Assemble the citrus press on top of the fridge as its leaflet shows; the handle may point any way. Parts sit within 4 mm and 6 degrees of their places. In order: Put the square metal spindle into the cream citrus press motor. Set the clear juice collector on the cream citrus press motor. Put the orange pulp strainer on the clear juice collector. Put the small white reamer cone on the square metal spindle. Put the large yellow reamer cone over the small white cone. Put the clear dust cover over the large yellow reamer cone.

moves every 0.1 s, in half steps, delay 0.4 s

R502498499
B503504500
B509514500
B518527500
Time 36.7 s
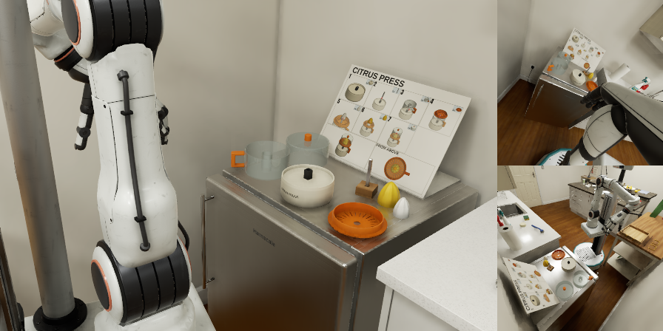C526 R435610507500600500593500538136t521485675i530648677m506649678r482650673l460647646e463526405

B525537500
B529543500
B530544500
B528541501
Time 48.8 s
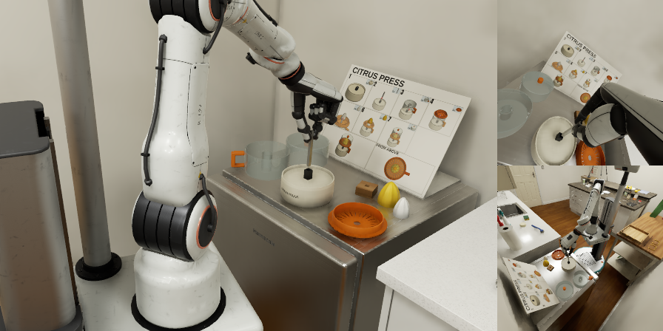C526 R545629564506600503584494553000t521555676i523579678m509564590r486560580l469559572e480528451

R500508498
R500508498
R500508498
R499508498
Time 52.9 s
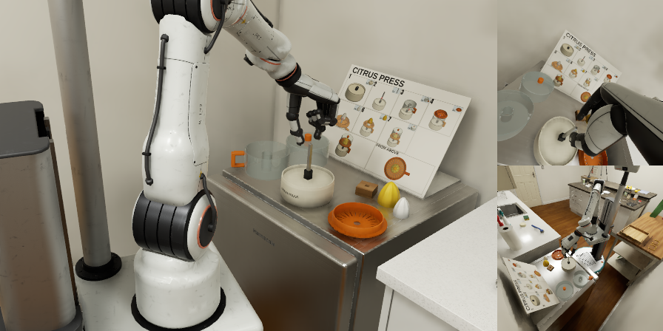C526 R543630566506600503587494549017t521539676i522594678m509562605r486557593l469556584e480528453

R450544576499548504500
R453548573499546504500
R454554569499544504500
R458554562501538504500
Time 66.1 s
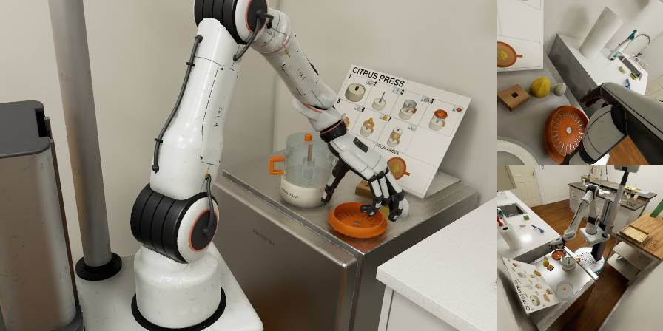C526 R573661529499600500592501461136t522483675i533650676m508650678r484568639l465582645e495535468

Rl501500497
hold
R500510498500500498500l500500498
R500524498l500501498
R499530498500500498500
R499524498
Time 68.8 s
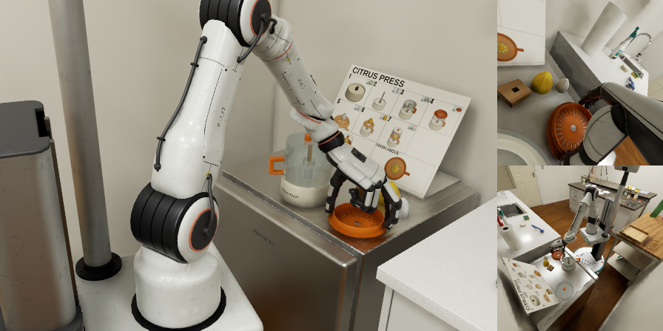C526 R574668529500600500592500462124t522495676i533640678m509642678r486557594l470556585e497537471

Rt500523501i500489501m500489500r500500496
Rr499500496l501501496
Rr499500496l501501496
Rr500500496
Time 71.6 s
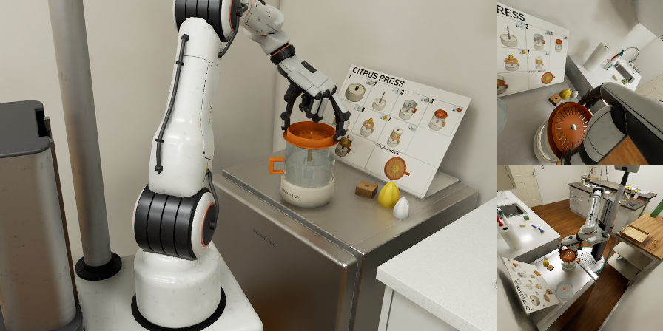C526 R545626565500600499592500461119t521499677i534639678m509640678r486561579l469559572e485537476

R499532498
R499542498
R499538498
R500530498
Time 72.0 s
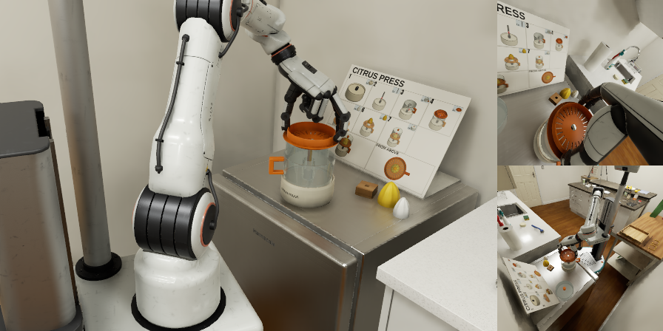C526 R545626565499600499592501461119t521499677i534639678m509640678r486561579l469559572e485537476

R501522496
R499516496
R499506498
hold
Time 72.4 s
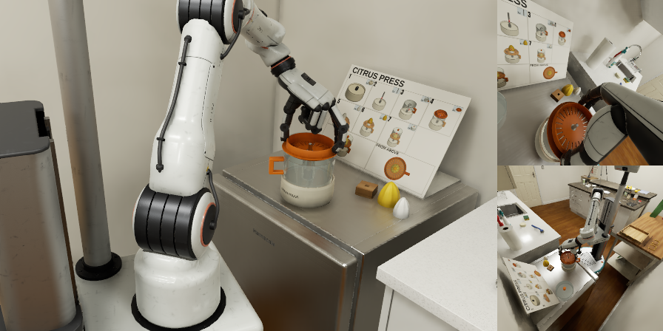C526 R545635565498600498592501461119t521499677i534639678m509640678r486561579l469559572e486538479

hold
Rt501513501i499493501m501494500
Rt500502500i500499500m500499500
Rt500499500i500501500m500501500
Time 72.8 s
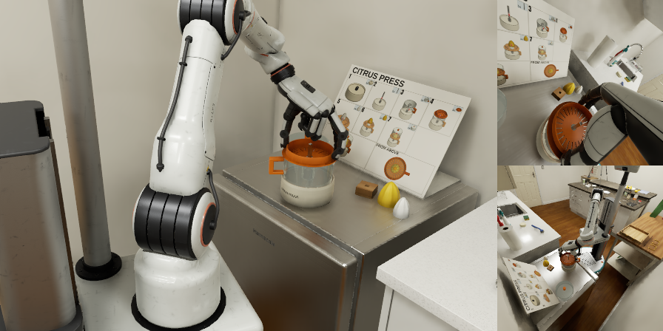C526 R545638565498600498592501461119t521499677i534639678m509640678r486561579l469559572e486539480

Rt500499500i500501500m500501500
Rt500498500i500502500m500502500
Rt500498500i500502500m500502500
Rt500491500i500505500m500507500r500498503l501498503
Rm500506500r500498505l500498504
Ri500501500m500502500r500497510l501497508
Rm500498500l500499506
R501492496r500500505l501499503
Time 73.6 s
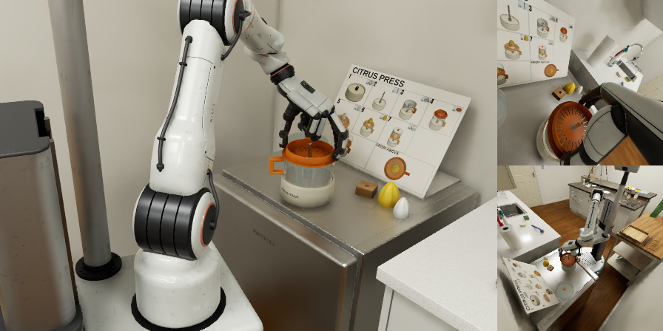C526 R545639565498600498592501461125t521496676i534642678m509642678r486561579l469559572e486539480

R503474497r500500503l501500502
R512458493500498500500r500500503l501500502
R531454485500496500500l500500502
R553460478502494499500r500499502l500500503
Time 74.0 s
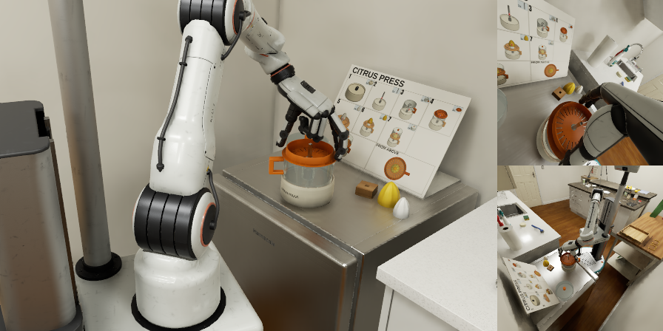C526 R545639565498600498592501461136t521487676i534645678m509647678r486558587l469556578e486539480

R573472471502490499500r500499502
R587484466500488500500
R594494464500488498500l501499501
R591506465502490499500
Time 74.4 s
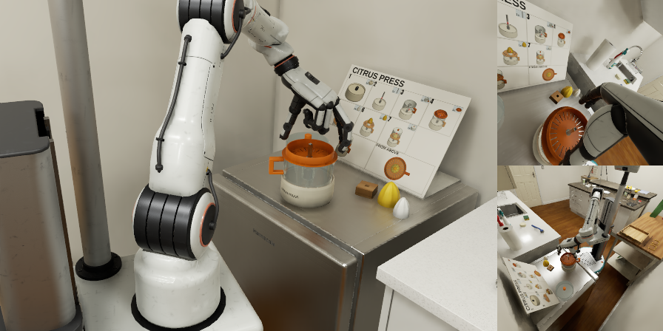C526 R548631563498600498593501463136t521487676i534645678m509646678r486558592l469556582e486537477

R589514464502490499500
R589522464501490496500
R587532464501490496500
R583540465503490497500
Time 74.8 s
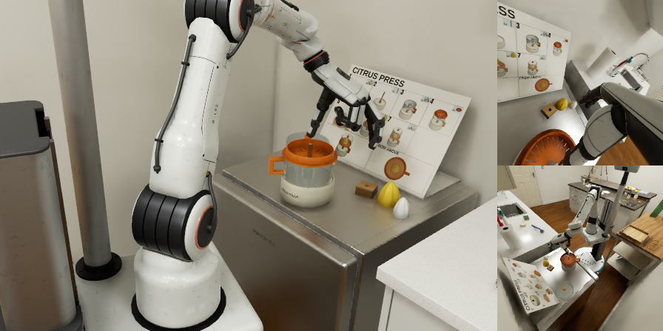C526 R564627558498600498595501470136t521487676i534645678m509646678r486557594l469556584e491536472

R578548468503490497500
R571560472501492496500
R557572477501494496500
R539572483503496497500
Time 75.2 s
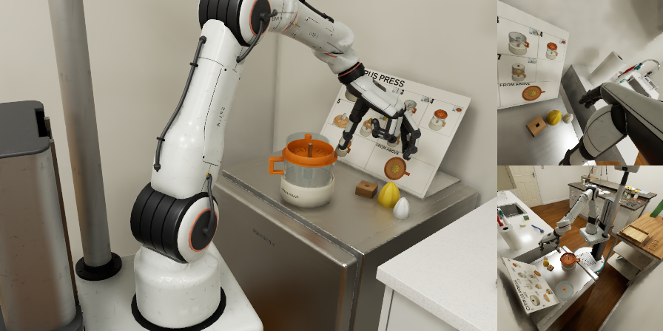C526 R586633549498600499598502479136t521487676i534645678m509646678r486557594l470555585e497537470

R521560489
R507542496
R499518498500500498500
hold
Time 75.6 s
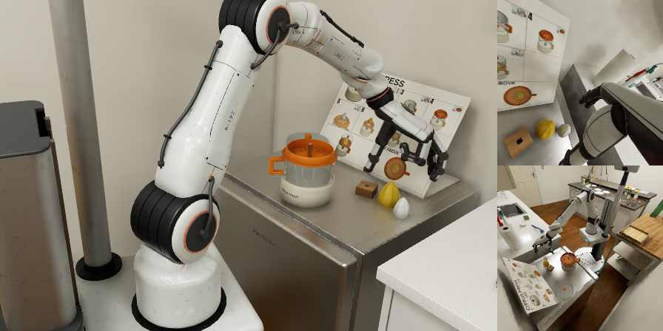C526 R602646544498600499599501486136t521487676i534645678m509646678r486557594l470555585e506541472

R499498498
hold
R499506498t500506500i500494500m500495500
R499524498500500498500t500511500i500489500m500490500
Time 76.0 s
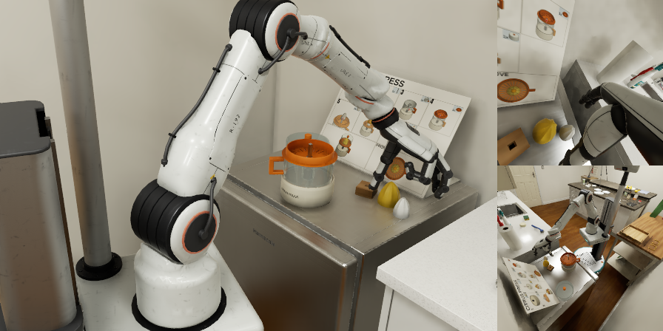C526 R605655542499600500599501486136t521487676i534645678m509646678r486557594l470555585e509543474

R499542498t500513500i500487500m500488500
R499554498t500512500i500488500m500488500
R499550498t500513500i500487500m500488500
R499538498t500514500i500487500m500488500
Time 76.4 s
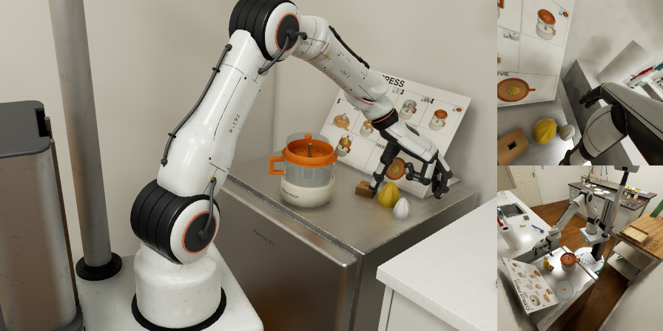C526 R605656542499600500599501487134t522489676i534643678m509645678r486557594l470555585e509543474

R499522498t500513500i500487500m500488500
Rt500511500i500488500m500488500
R499500498t500509500i500495500m500489500
Rt500502500i500496500m500495500
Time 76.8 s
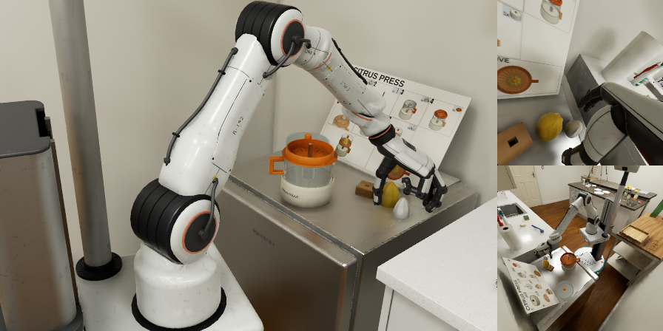C526 R605667542500600500599500487101t522505677i534626678m509629678r486557594l470555585e512547477

Rt500502500m500496500
Rt500499500i500499500m500499500
Rt500505500i500497500m500497500r500500498l500501498
Rt500503500i500496500m501496500r499500500l500501500
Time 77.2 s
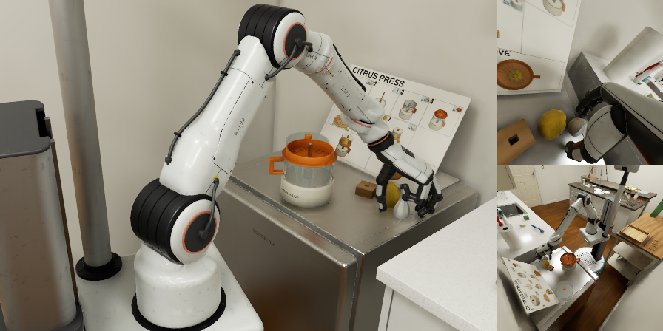C526 R605670542500600500599500487071t522520677i534611678m508613678r486557594l470555585e513548478

Rt500505500i500495500m501495500l500500501
Rt500504500i500495500m500495500r500500501
Rt500504500i500495500m500495500
Rt499504500i500495500m500495500
Rt499504500i500495500m500495500
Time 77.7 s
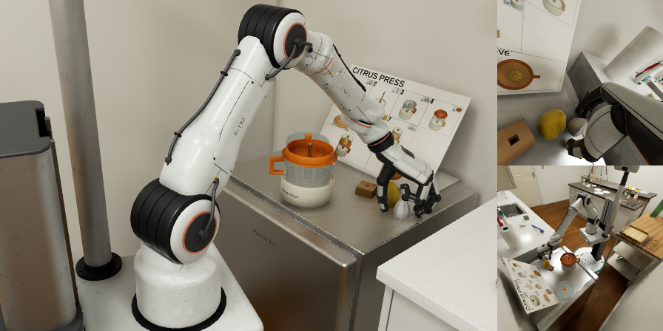C526 R605670542500600500599500487063t522524677i534608678m509608678r486557593l470556583e513548478

Rt500504500i500495500m500495500
Rt500504500i500495500m500495500
Rt500504500i500495500m500495500
Rt500504500i500495500m500495500
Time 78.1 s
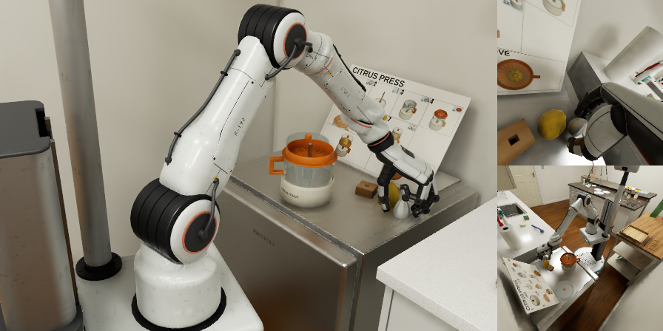C526 R605670542500600500599500487051t521529677i534601678m509601678r486557594l470555585e513548478

Rt500505500i500495500m500495500
Rt500505500i500495500m500495500
Rt500500499i500495500m500501500
Rt500506499i499498499m500498499r500500499l501500499
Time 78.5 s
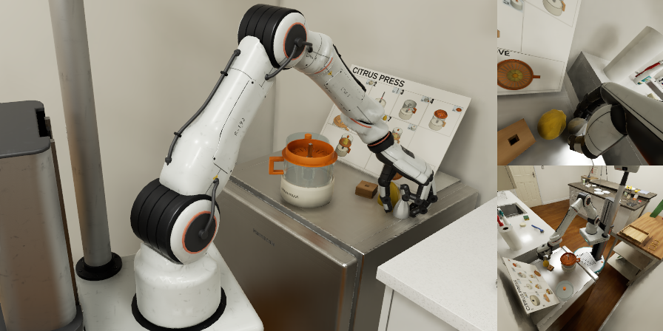C526 R605670542500600500599500487040t521534677i534594678m509595678r486557594l470555585e513548478

Rt501512498i499497499m500495498r500500496l501501496
Rt501513498
Rt501511498i499496499r500500496l501501496
Ri499494498m499494498r500500496l501501496
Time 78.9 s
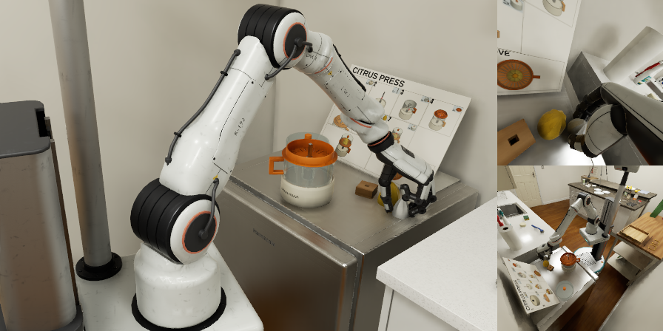C526 R605670542500600500599500487036t521534677i534590678m509593678r486557594l470555585e513548478

Rt501511498r500500496
Rr500501496l500501497
Rm500494498r500501496l500501497
hold
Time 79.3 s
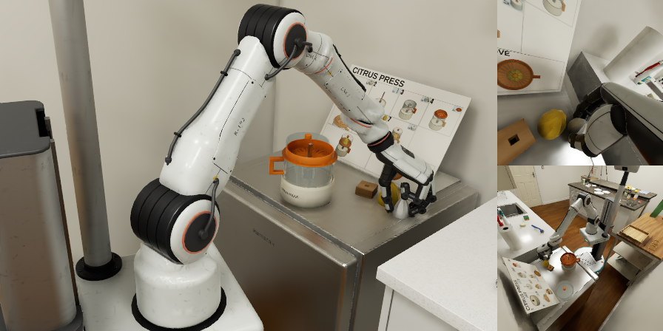C526 R605670542500600500599500487034t521537677i533591678m509593678r486557589l470556580e513548478

R499494498r499501496l500501497
R499476498
R499452498
R491426502t500512497r500502498l500501498
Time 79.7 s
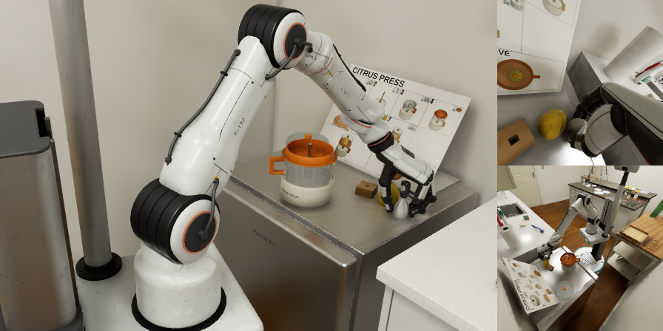C526 R605670542500600500599500487034t521536677i533591678m509592678r486558584l470558576e513548478

R480414505
R462414511t501513497i499494499m500493498
R444418517t501515497i499493499r499502499
R431430522t501516496i499492498m500492497
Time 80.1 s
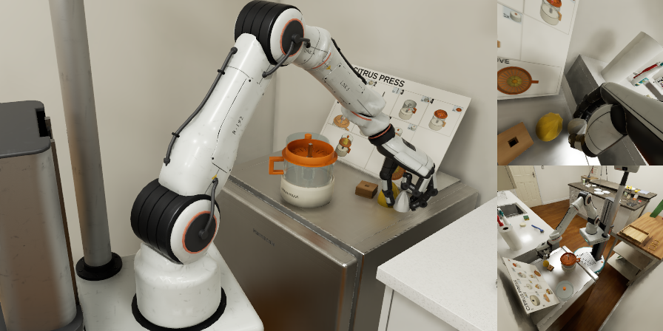C526 R605663542500600500599500486034t521536677i533591678m509592678r486558581l469559574e511546477

R421434526
R417442527
R413448528i499493498
R410456529499502504500
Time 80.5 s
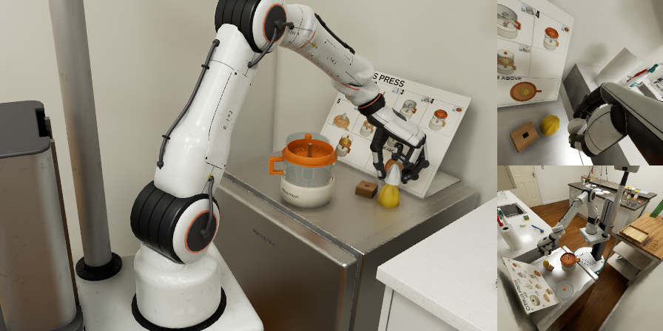C526 R597647545501600500599499487034t521537677i533591678m509592678r486560580l469560572e503539472

R408460529
R408466531
R406472530
R408482531
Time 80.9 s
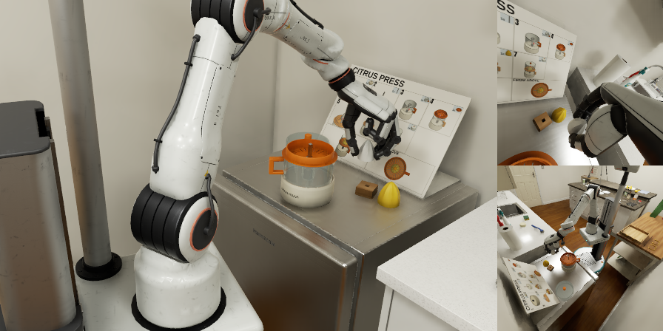C526 R577633553501600500599499486033t521537676i534590678m509592678r485561579l469560572e493535468

R417492527
R439506520
R464516512
R485514502
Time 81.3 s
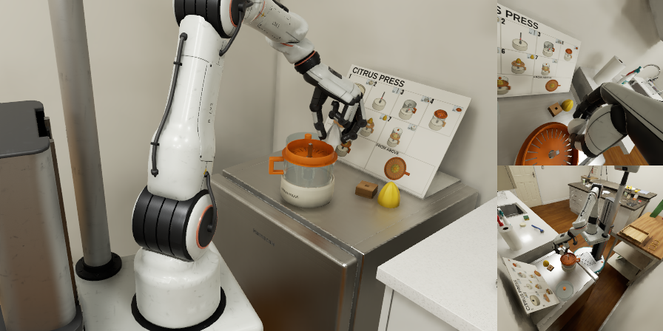C526 R557626560501600500599499485033t521537676i534590678m509592678r485561579l469560572e486533467

hold
hold
R499498498
hold
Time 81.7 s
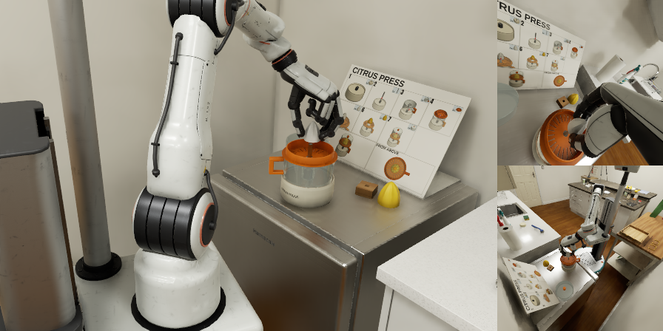C526 R546628564501600500599499485033t521537676i534590678m509592678r485561579l469560572e483533469

R498500500500502500500
R498504500498502500500
R498508500
R500508498
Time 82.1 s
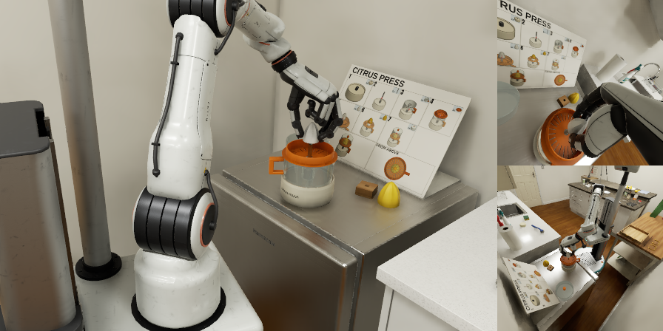C526 R545628564500600500599500485033t521537676i534590678m509592678r485561579l469560572e483533469

R500508498
R500508498
R499508498
R499508496
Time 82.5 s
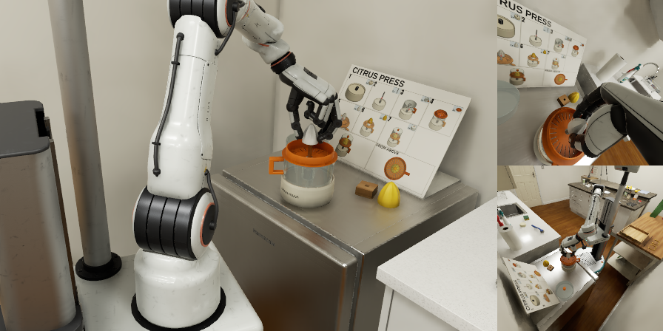C526 R545630565500600499599500485033t521537676i534590678m509592678r485561579l469560572e483534470

R499508498
R500508498
R500508498
R499508498
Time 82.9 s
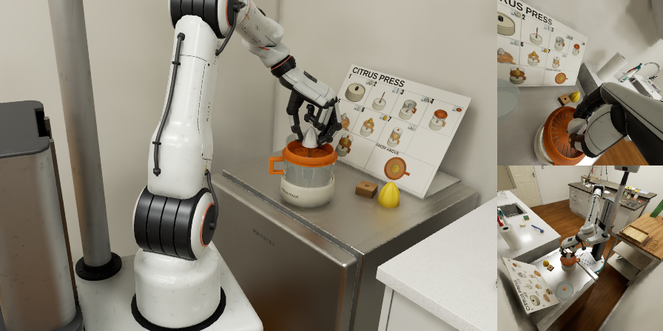C526 R545631565500600499599500485033t521537676i534590678m509592678r485561579l469560572e484534471

R499508498
R500508498
R500510498
R499510498
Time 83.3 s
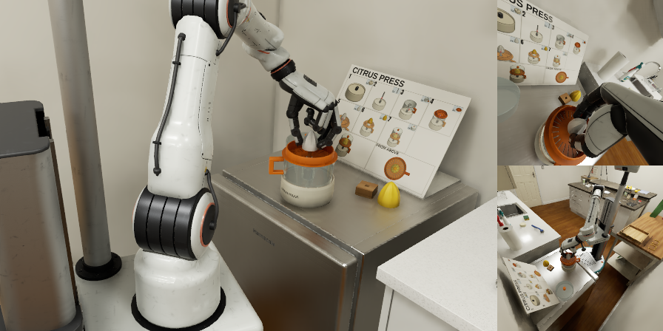C526 R545634565500600499599500485033t521537676i534590678m509592678r485561579l469560572e484534471

R499508496
R499508496
R500508498
R500508498
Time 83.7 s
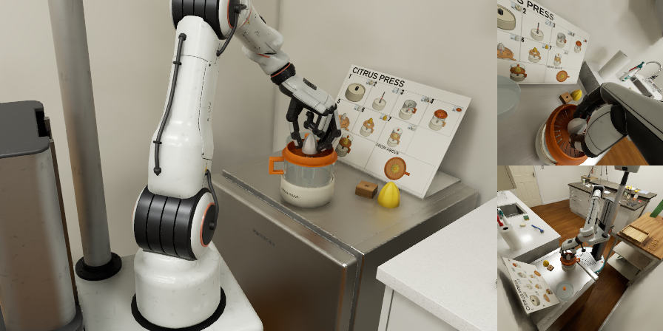C526 R545636565500600499599500485033t521537676i534590678m509592678r485561579l469560572e484535472

R499508498
R499508498
hold
R500498498
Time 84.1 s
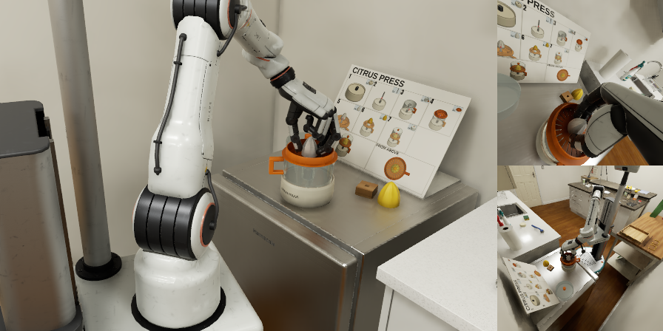C526 R545639565500600499599500485033t521537676i534590678m509592678r485561579l469560572e484535473

hold
hold
hold
hold
hold
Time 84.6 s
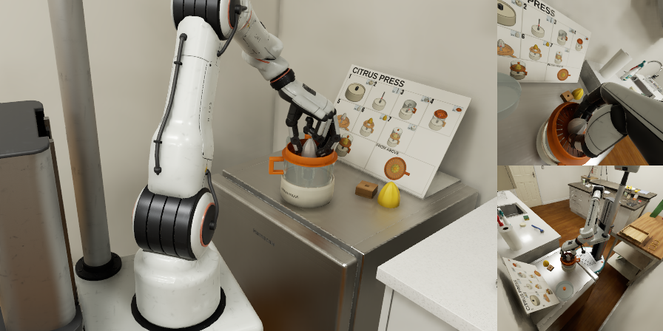C526 R545640565500600499599500485033t521537676i534590678m509592678r485561579l469560572e484535473

Rt501513497i499494498m500493498
Rt500505499i500497499m500497499
Rt500499500i500501500m500501500
Rt500499500
Rt500499500i500502500m500502500
Rt500498500i500503500m500502500
Rt500496500i500505500m500505500r500500501l500500501
Rt500493500i500510500m500509500r500499502l500499502
R499498498t500496500i500508500m500507500r500497509l501497507
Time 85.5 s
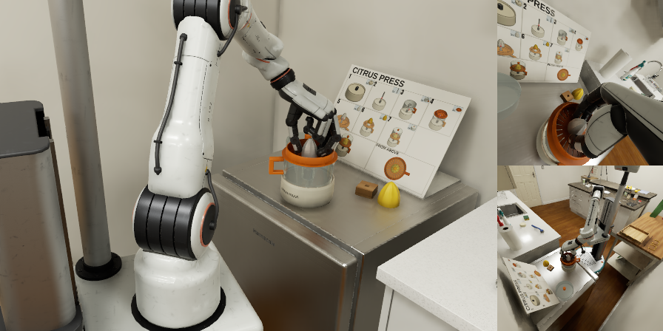C526 R545639565500600499599500485036t521535677i534591678m509593678r485561579l469560572e484535473

Rt500499500m500505500r500498506l502495507
Rm500504500r501496506l501498507
R501482496r501498505
R501460496l500501504
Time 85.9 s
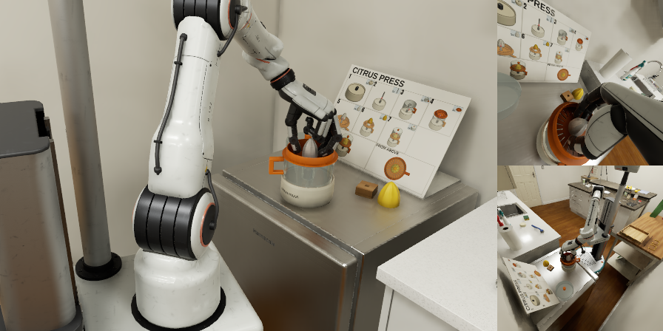C526 R545640565500600499599500485045t521531676i534597678m509598678r485561580l468560573e484535473

R505442495t500501500r500500503
R511436497500496500500m500499500r499501502
R526440496500488500500r499501502l501499501
R539456491500482500500l501499501
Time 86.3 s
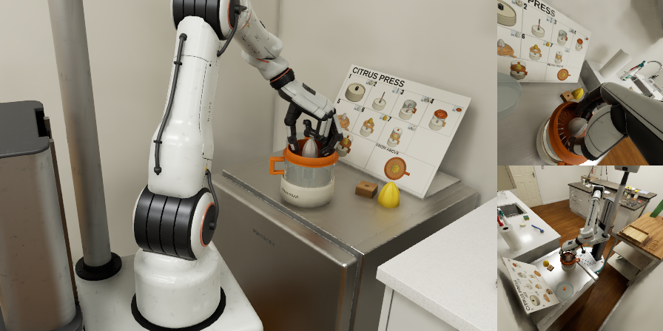C526 R545639565500600499599500485051t521530676i534602678m509602677r486557588l469556581e484535473

R560478490500474500500
R577496488502468500500
R586518486502464499500
R590532487502462499500
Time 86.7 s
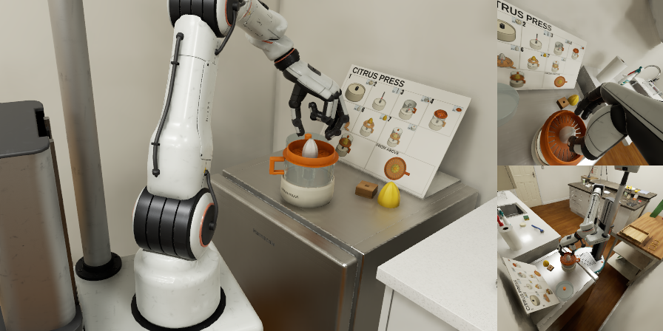C526 R548626564500600499599500489051t521531676i534602678m509603677r486557593l469556584e484533468

R588544487502462499500
R586550486503464497500
R581554487505466497500
R580558487504466499500
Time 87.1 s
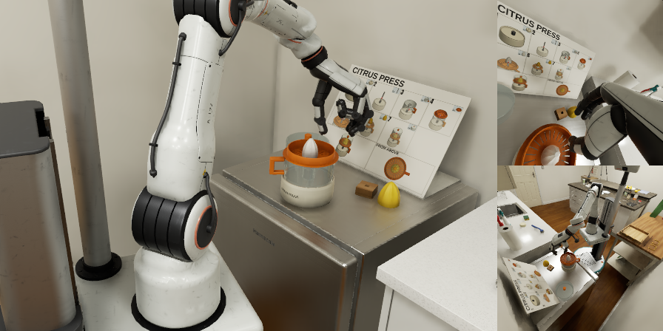C526 R564625562500600499599501512051t521531676i534602678m509603677r486557593l470555585e487532464

R578562486504468499500
R573562487505470497500
R556556489503476497500
R535542492503486497500
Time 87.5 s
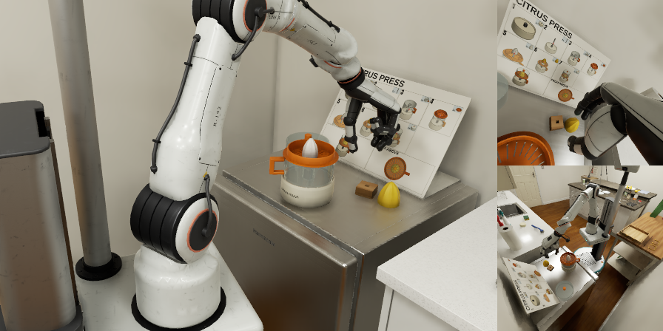C526 R583636560499600499592501540051t521531676i534602678m509603677r486557593l470555585e496534465

R518522494502494499500
R505508495502498499500
hold
hold
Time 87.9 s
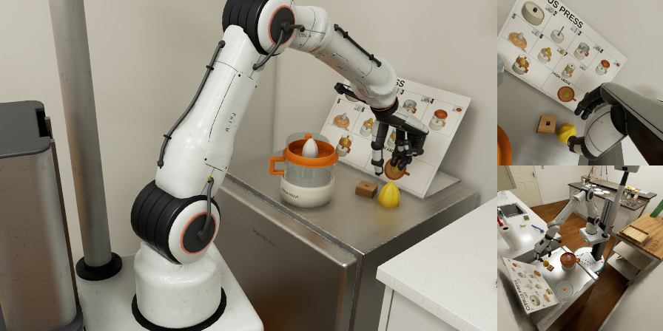C526 R598649558499600499580502560051t521531676i534602678m509603677r486557593l470555585e507540469

R498522500t500498500i500502500m500502500
R498546500t500492500i500508500m500507500
R498562500t500487500i500513500m500513500
R499562498502500500500t500488500i500511500m500511500
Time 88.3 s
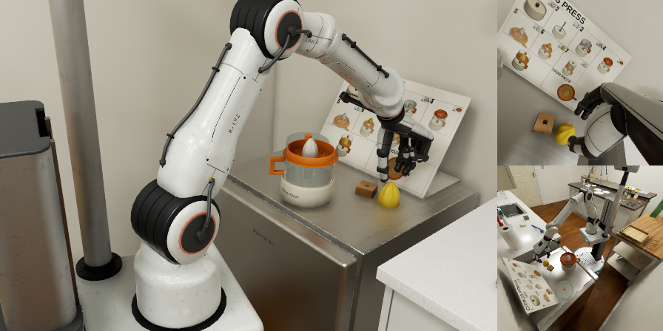C526 R600652557500600500578500562051t521531676i534602678m509603677r486557593l470555585e509541469

R499550498m500507500
R499532498
R499512498
hold
